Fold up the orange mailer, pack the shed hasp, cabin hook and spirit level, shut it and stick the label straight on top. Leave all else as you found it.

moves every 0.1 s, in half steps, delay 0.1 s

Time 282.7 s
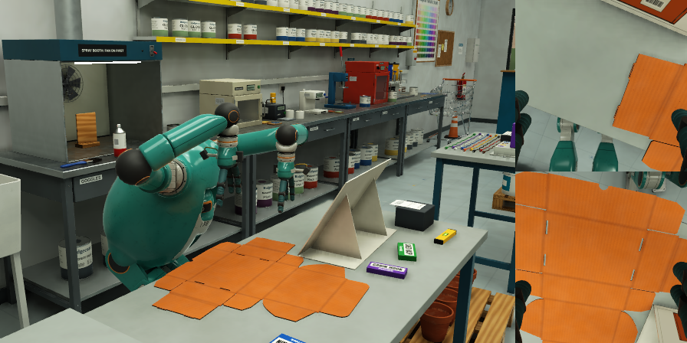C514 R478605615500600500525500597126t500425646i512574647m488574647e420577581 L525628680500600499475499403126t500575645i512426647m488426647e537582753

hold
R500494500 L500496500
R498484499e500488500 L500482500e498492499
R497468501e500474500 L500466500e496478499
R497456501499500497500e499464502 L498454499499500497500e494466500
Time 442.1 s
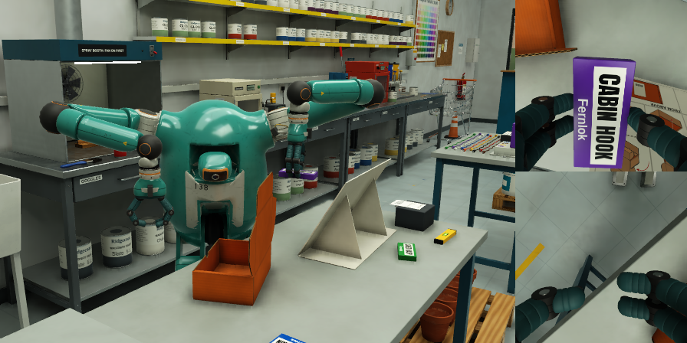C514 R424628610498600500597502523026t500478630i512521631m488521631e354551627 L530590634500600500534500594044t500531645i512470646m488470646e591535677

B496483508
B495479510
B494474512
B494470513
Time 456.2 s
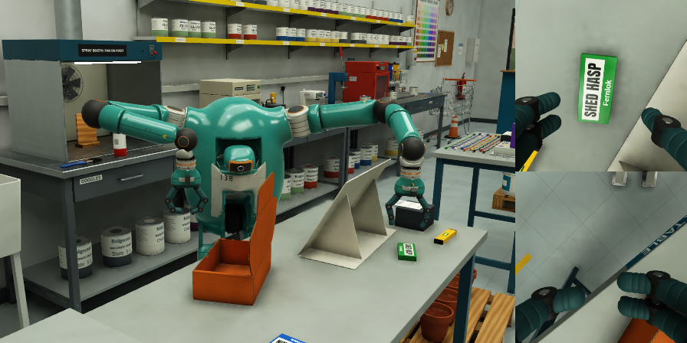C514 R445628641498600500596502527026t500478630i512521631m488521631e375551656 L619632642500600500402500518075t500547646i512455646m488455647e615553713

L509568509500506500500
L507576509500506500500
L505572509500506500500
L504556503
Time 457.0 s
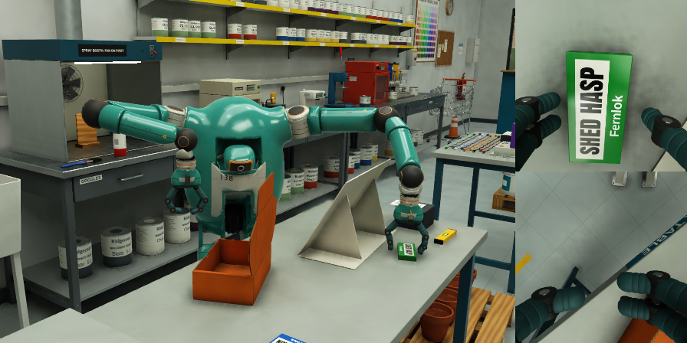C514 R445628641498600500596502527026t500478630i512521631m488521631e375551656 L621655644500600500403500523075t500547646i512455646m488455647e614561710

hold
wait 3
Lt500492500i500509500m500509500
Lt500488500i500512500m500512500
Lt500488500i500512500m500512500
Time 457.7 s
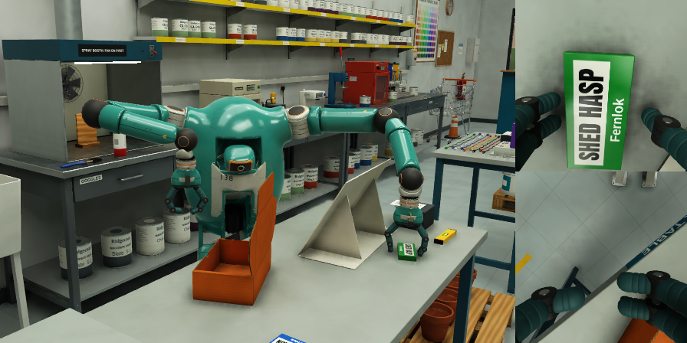C514 R445628641498600500596502527026t500478630i512521631m488521631e375551656 L621656644500600500403500523072t500545646i512456646m488456647e614562709

Li500506500m500506500
Lt500500499i500500499m500500499
Lt500495498i500503499m500503499
Lt500489498i500508499m500508499
Li500508499m500508499
Lt500486497i500512498m500512498
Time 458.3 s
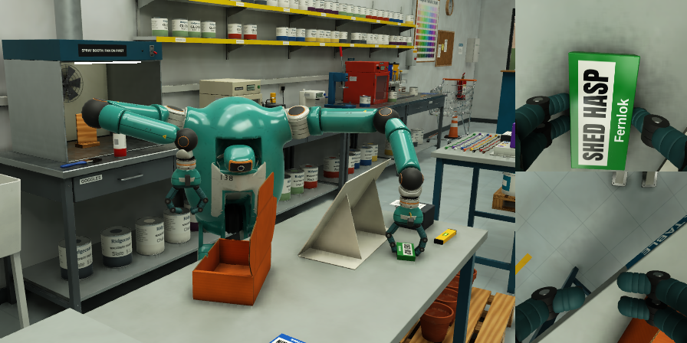C514 R445628641498600500596502527026t500478630i512521631m488521631e375551656 L621656644500600500403500523051t500534645i512466646m488466646e614562709

Lt500486497i500512498m500512498
hold
Li500512498m500512498
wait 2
L500468500
L500438500
L500424498
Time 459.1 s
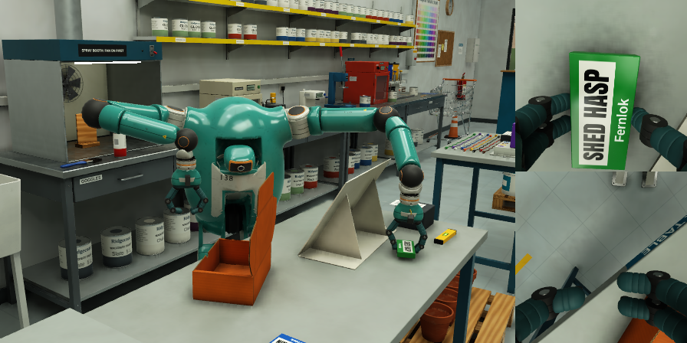C514 R445628641498600500596502527026t500478630i512521631m488521631e375551656 L621651644500600500403500523049t500534645i512467646m488467646e614561710

L500420500
L500414500
L498410500
L498402500e498464514
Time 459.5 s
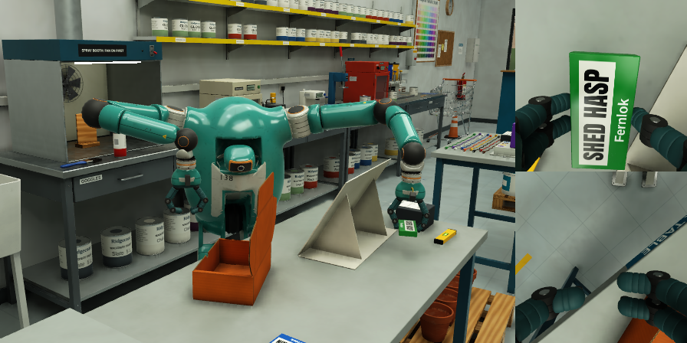C514 R445628641498600500596502527026t500478630i512521631m488521631e375551656 L621633644500600500403500523049t500534645i512467646m488467646e615554715

L498398500e496464514
L498394500
L498390498
L498396500
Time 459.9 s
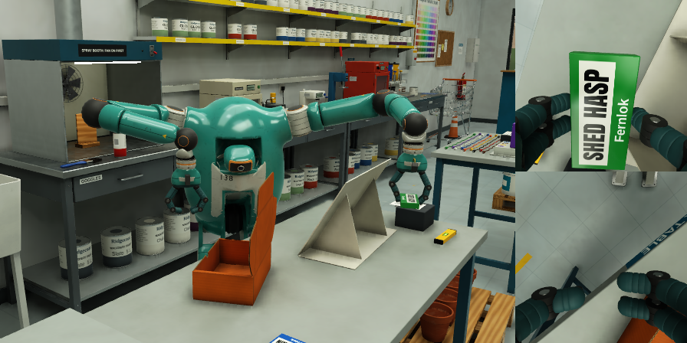C514 R445628641498600500596502527026t500478630i512521631m488521631e375551656 L620610644500600499403500523049t500534645i512467646m488467646e615546718

L496394499
L488394500502504500500
L480400501502512500500
L463420502500524500500
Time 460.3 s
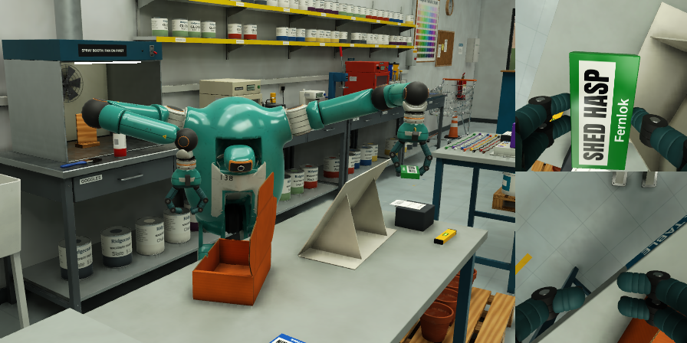C514 R445628641498600500596502527026t500478630i512521631m488521631e375551656 L618587644500600500403500526049t500534645i512467646m488467646e613542718

L450440506500534500500e494480501
L444464508500536500500e494484499
L444482508500536500500e496490499
L446498506502538500500e496498499
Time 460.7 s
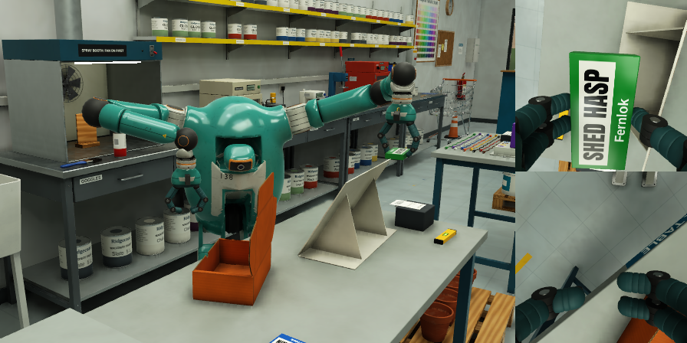C514 R445628641498600500596502527026t500478630i512521631m488521631e375550656 L607575646500600500413500548049t500534645i512467646m488467646e612537718

L448496506500538500500e498496500
L450496506500538502500e498496500
L454494507500536502500
L459500506502536500500
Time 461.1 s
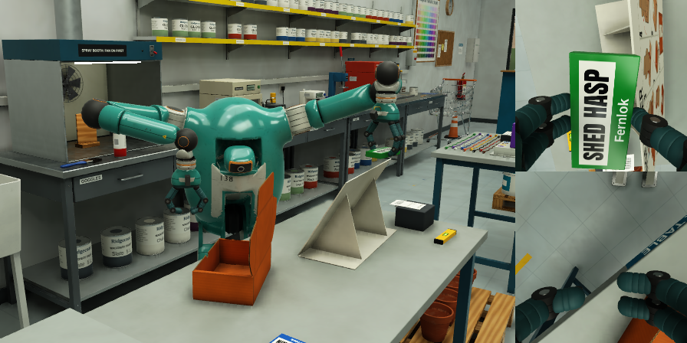C514 R445628641498600500596502527026t500478630i512521631m488521631e375551656 L596575647500600500430501572049t500534645i512467646m488467646e611537718

L461500504502536500500
L461500504500538502500
L461500504500538502500
L463500504500536502500
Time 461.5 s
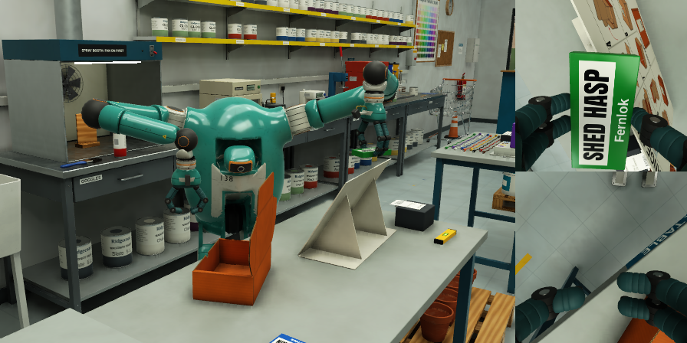C514 R445628641498600500596502527026t500478630i512521631m488521631e375551656 L587575648500600500453500589049t500534645i512467646m488467646e611536716

L465500503500536500500
L467502503500538500500
L467500503502538500500
L469500503502536502500
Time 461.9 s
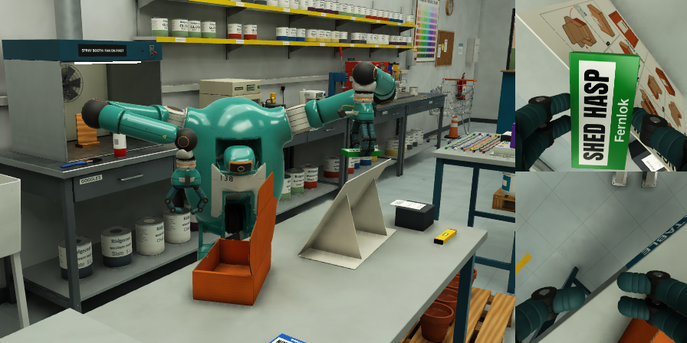C514 R445628641498600500596502527026t500478630i512521631m488521631e375551656 L580575649500600500481500598049t500534645i512467646m488467646e610536715

L469502503500536502500
L469502503500538500500
L469500503500536500500
L469500503500536500500e494492489
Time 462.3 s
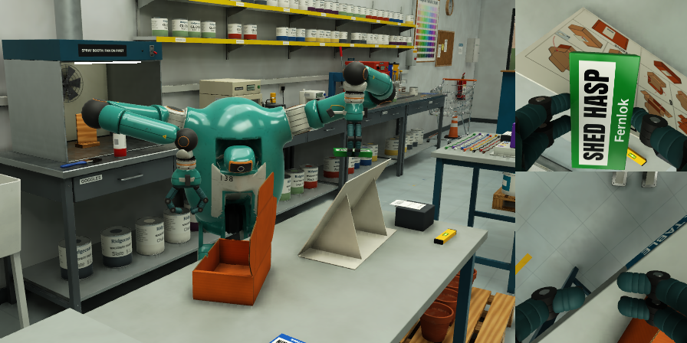C514 R445628641498600500596502527026t500478630i512521631m488521631e375551656 L573576650500600500509500600049t500534645i512467646m488467646e610536712

L473500502500534500500e493492491
L484500502500522500500
hold
hold
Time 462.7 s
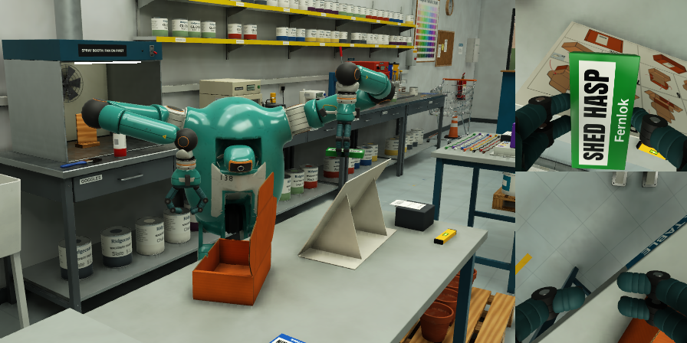C514 R445628641498600500596502527026t500478630i512521631m488521631e375551656 L568576650500600500529500596049t500534645i512467646m488467646e608535710

hold
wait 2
B500498500
B500495501
B500490503
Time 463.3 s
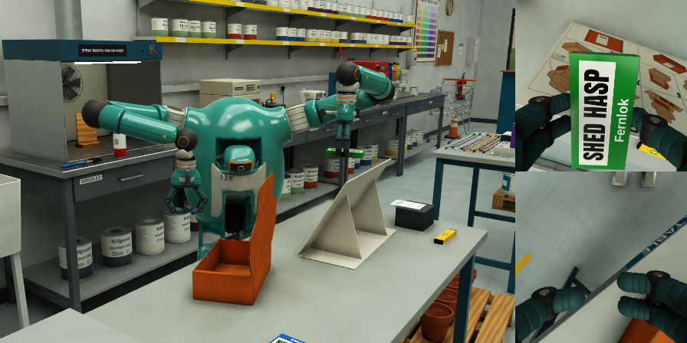C514 R445628641497600500596502527026t500478630i512521631m488521631e375551656 L568576650500600500529500596049t500534645i512467646m488467646e608535710

B500486504
B500482504
B501479505
B501475506
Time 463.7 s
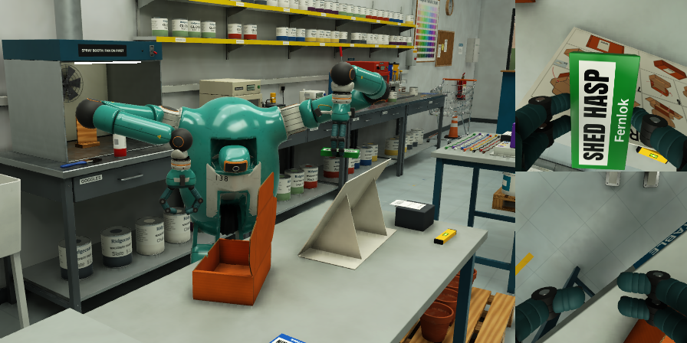C514 R440628640497600500596503528026t500478630i512521631m488521631e370551654 L563576650500600500528500596049t500534645i512467646m488467646e603535711

B500472507
B500470507
B501468507
B501466508
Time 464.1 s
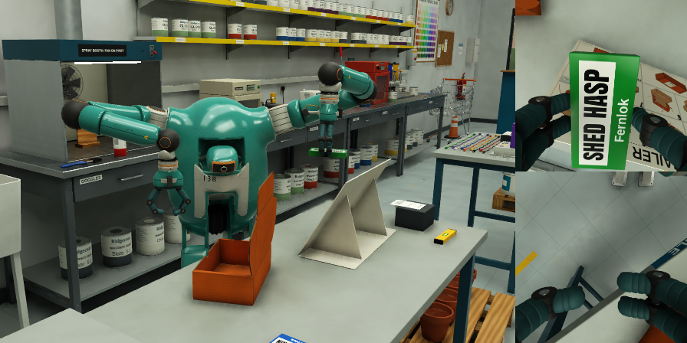C514 R429628637498600500595502530026t500478630i512521631m488521631e357551648 L552576650500600500526500597049t500534645i512467646m488467646e588535711

B501465509
B501463509
B501463509
B501463509
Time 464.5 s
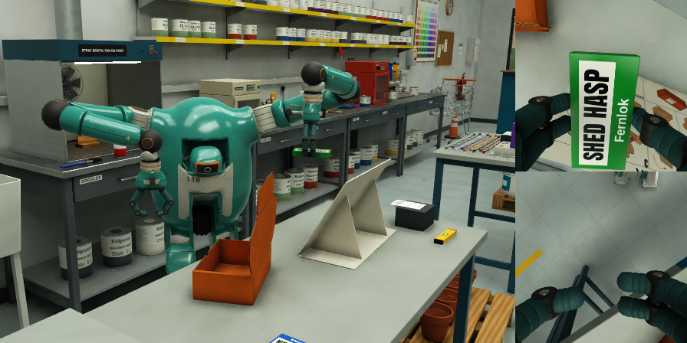C514 R418628633497600500595502532026t500478630i512521631m488521631e347551643 L540576649500600500523500597049t500534645i512467646m488467646e577535711

B501463509
B500463509
B500464509
B501466508
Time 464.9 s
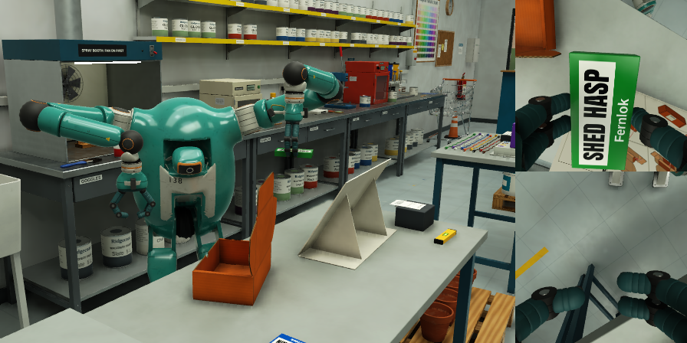C514 R405628628498600500594502535026t500478630i512521631m488521631e333551637 L526576648500600500521500598049t500534645i512467646m488467646e561535711

B501469507
B501471507
B501473507
B500476506
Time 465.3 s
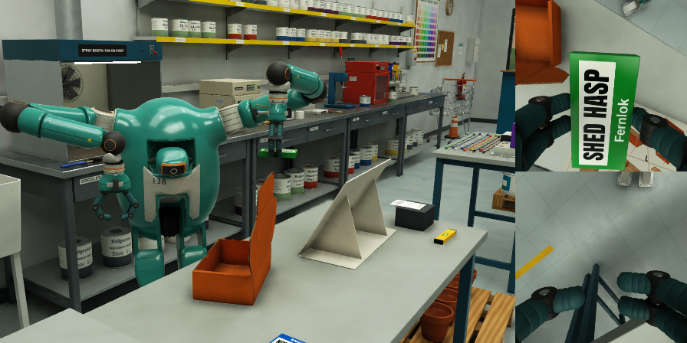C514 R393628624498600500593502537026t500478630i512521631m488521631e322551631 L514576646500600500518500598049t500534645i512467646m488467646e548535710

B500480505
B500484504
B500487503
B500491502
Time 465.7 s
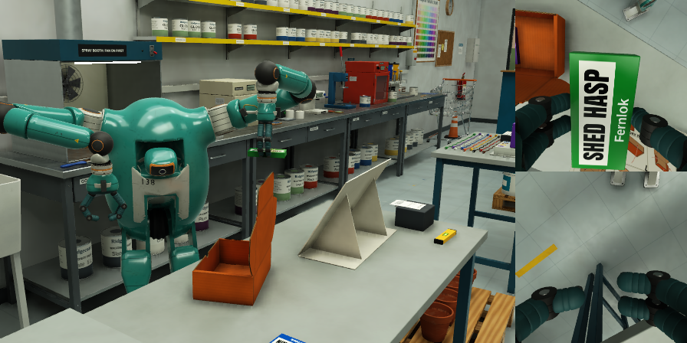C514 R386628621498600500592502539026t500478630i512521631m488521631e314551627 L507576645500600500517500599049t500534645i512467646m488467646e539535710

B500495501
hold
hold
L482534482
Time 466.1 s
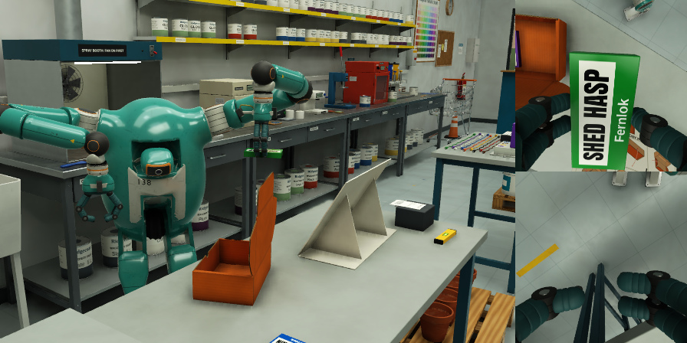C514 R384628620498600500592502539026t500478630i512521631m488521631e312551626 L504576645500600500516500599049t500534645i512467646m488467646e537535710

L462568464500502500500
L455580456500504500500
L457576454500504500500
L459578455
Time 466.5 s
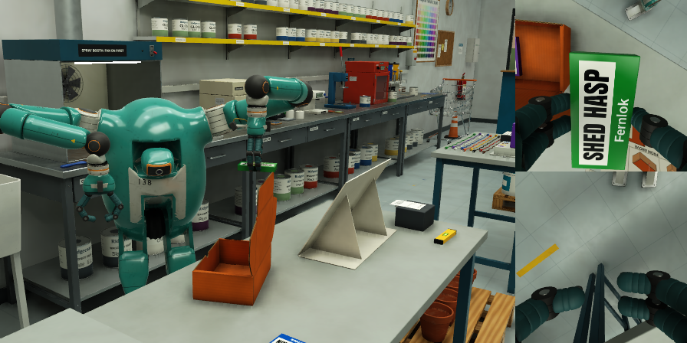C514 R384628620498600500592502539026t500478630i512521631m488521631e312551626 L498588639500600500517500598049t500534645i512467646m488467646e536539702

L463576450499502502500e481524443
L467570441
L474568432498502499500
L484562427
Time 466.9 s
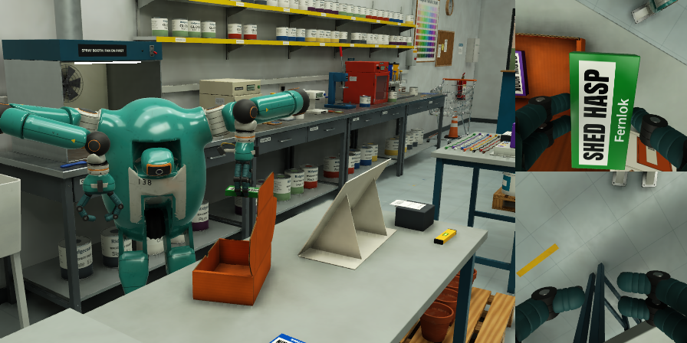C514 R384628620498600499592502539026t500478630i512521631m488521631e312551626 L490604627500600501519499598049t500534645i512467646m488467646e531545689

L490556420
L495552417
L498552420
L506558435e463534456
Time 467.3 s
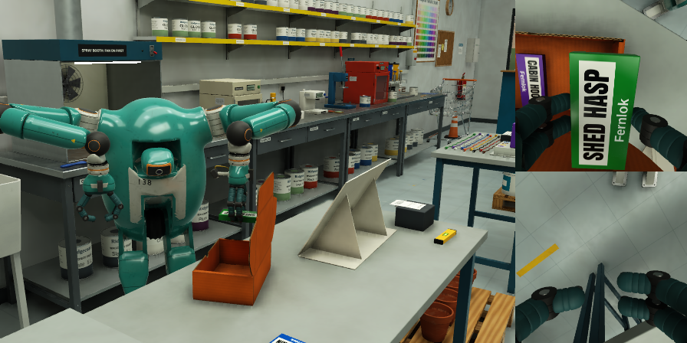C514 R384628620498600499592503539026t500478630i512521631m488521631e312551626 L487618609500600501520499598049t500534645i512467646m488467646e523553674

L511566453e473534469
L509570476e484538483
L505574491e492538491
L502572499e495536494
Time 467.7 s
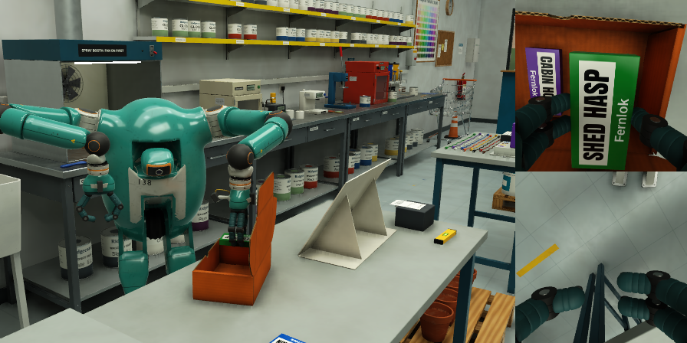C514 R384628620498600500592502539026t500478630i512521631m488521631e312551626 L489632599500600501520499598049t500534645i512467646m488467646e517562667

L499576502e495540494
L500566500e493534496
L500556500e493530496
L500542500
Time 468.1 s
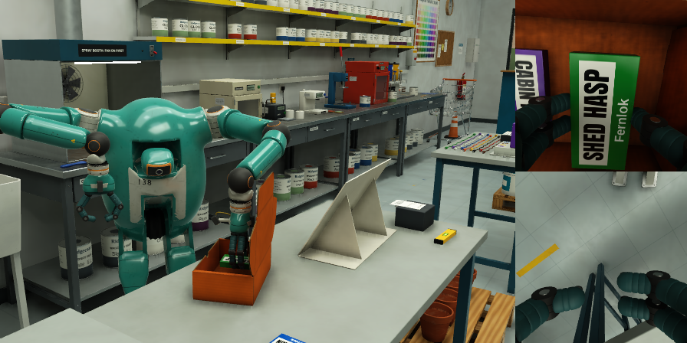C514 R384628620498600500592502539026t500478630i512521631m488521631e312551626 L489648598500600500520500598049t500534645i512467646m488467646e515570665

L499532502
hold
L500502500
hold
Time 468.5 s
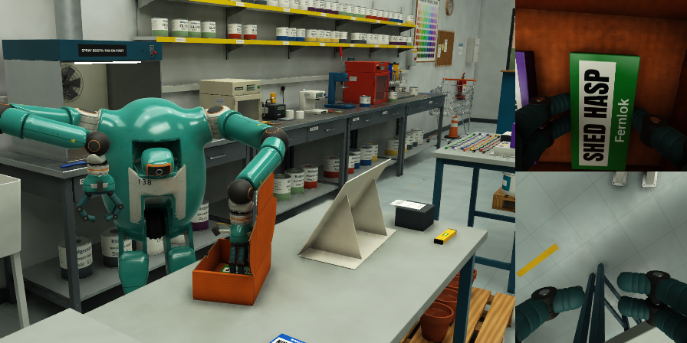C514 R384628620498600499592502539026t500478630i512521631m488521631e312551626 L489655598500600500520500598049t500534645i512467646m488467646e514574665

hold
Lt500493499i500506499m500506499
L500500500t500499500i500501500m500501500
Lt500501500i500498500m500498500
Lt500502500i500497500m500497500
Lt500503500i500496500m500496500
Lt500507500i500493500m500493500
hold
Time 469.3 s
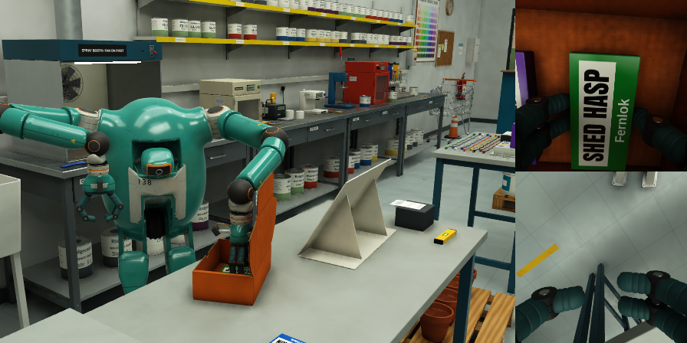C514 R384628620498600500592502539026t500478630i512521631m488521631e312551626 L489655598500600500520500598055t500537645i512464646m488464646e514574665

Lt500504500
hold
hold
L500458500
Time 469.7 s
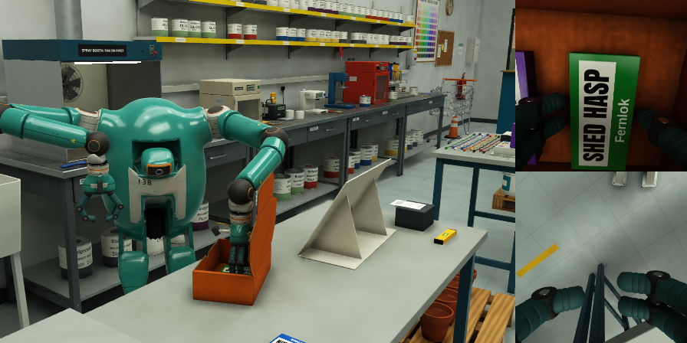C514 R384628620498600500592502539026t500478630i512521631m488521631e312551626 L489655598500600500520500598067t500542645i512459646m488459646e514574665

L500416500
L500400500
L500406506e510446509
L501404517502494501500e516442517
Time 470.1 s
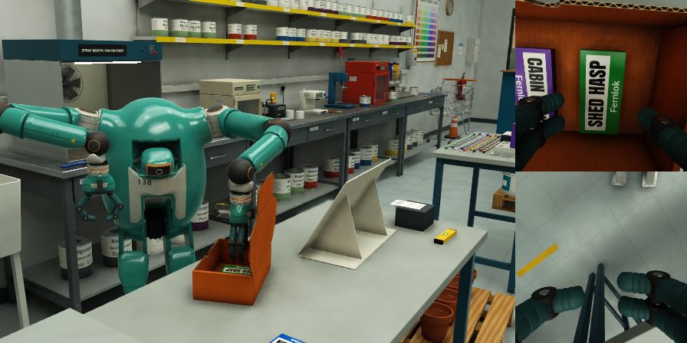C514 R384628620498600500592502539026t500478630i512521631m488521631e312551626 L489638599500600500520500598067t500542645i512459646m488459646e516566666

L501408534502488501500e525444528
L501418554500484500500
L503426570500478500500
L502432578500474500500
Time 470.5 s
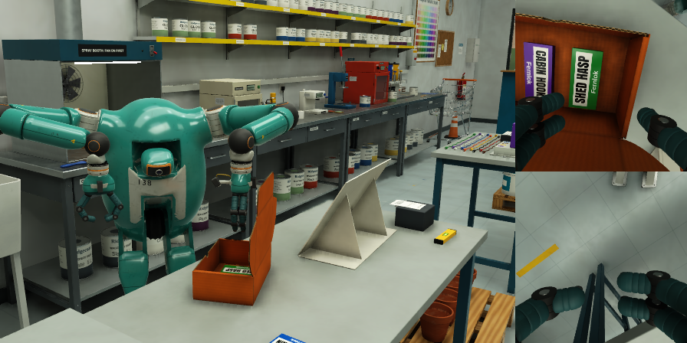C514 R384628620498600500592502539026t500478630i512521631m488521631e312551626 L489619608500600499510501600067t500542645i512459646m488459646e522554673

L503434582502474501500
L515434579502470501500
L526434574502464501500
L543434567502456501500e528466575
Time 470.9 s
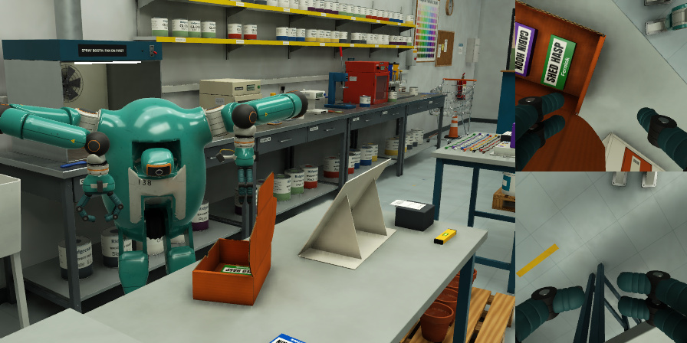C514 R384628620498600500592502539026t500478630i512521631m488521631e312551626 L492604626500600499487501599067t500542645i512459646m488459646e531545687

L559436557502450501500e524468576
L570440545500448500500e519476570
L578444539500446500500e517484565
L579442537500446500500
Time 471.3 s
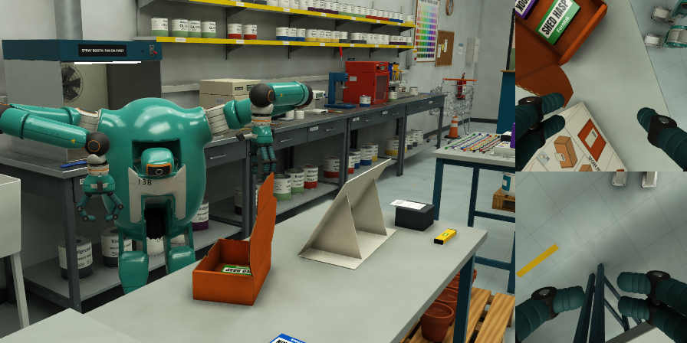C514 R384628620498600500592502539026t500478630i512521631m488521631e312551626 L505590638500600499451501587067t500542645i512459646m488459646e536539703

L581444538502446501500
L581442536502446499500
L573446534501448498500
L544468521501468498500
